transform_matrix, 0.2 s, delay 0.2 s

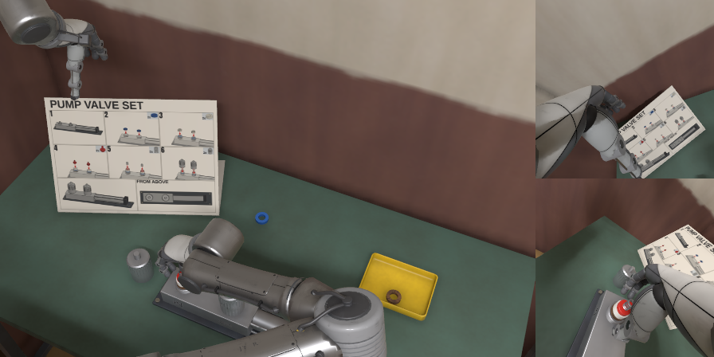R 493 -234 88, 0 0 -100, 43 90 0, 58, tips 13 14 134, 26 88 135, 6 88 135, -11 44 71. L 695 -44 480, 0 0 -100, -100 0 0, 104, tips 9 10 133, 25 -112 135, 6 -113 135, -11 -113 131. Camera -149 -529 1227, 64 10 -76, 15 -99 -1
right matrix: -0.901 0.434 -0.004 0.493 0.434 0.901 0.000 -0.234 0.004 -0.001 -1.000 0.088; gripper: 0.058; thumb: 0.013 0.014 0.134; index: 0.026 0.088 0.135; middle: 0.006 0.088 0.135; ring: -0.011 0.044 0.071
left matrix: 0.000 -1.000 -0.002 0.695 -1.000 0.000 0.002 -0.044 -0.002 0.002 -1.000 0.480; gripper: 0.104; thumb: 0.009 0.010 0.133; index: 0.025 -0.112 0.135; middle: 0.006 -0.113 0.135; ring: -0.011 -0.113 0.131

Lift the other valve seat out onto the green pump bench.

right matrix: -0.901 0.433 -0.002 0.493 0.433 0.901 -0.001 -0.235 0.001 -0.002 -1.000 0.090; gripper: 0.048; thumb: 0.014 0.019 0.134; index: 0.026 0.083 0.135; middle: 0.006 0.083 0.135
left matrix: 0.000 -1.000 -0.001 0.695 -1.000 0.000 0.001 -0.045 -0.001 0.001 -1.000 0.480
